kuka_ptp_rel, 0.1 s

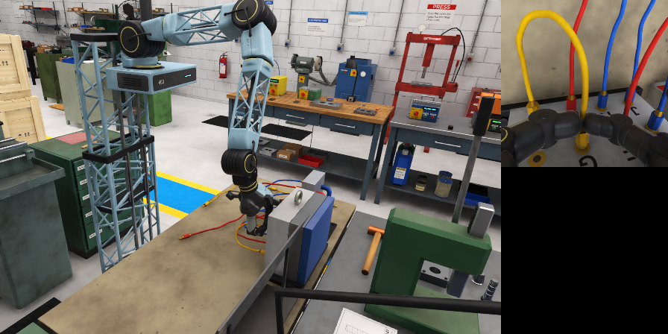R joints 6 75 -30 98 -83 -48 -3, 680 -236 110, 27 28 -92, 14 94 32, 0, tips 0 -15 158, 30 95 176, 0 8 161, -30 95 177. Torso joints 878. Base. Camera 926 -1160 746, -29 87 -40, 94 34 5

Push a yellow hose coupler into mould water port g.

PTP_REL {A1 -0.08, A2 0.13, A3 -0.18, A4 -0.57, A5 -0.87, A6 -0.27, A7 0.19}
